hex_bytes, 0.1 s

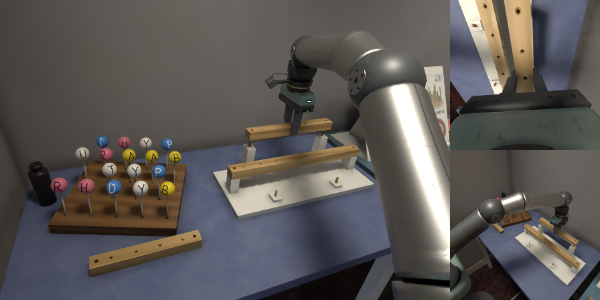R 221 388 776, 0 100 0, -36 0 93, 31. Base. Camera 543, 3 52 85, 100 -6 0

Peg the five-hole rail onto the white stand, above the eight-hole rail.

802800805800800800FED800800800
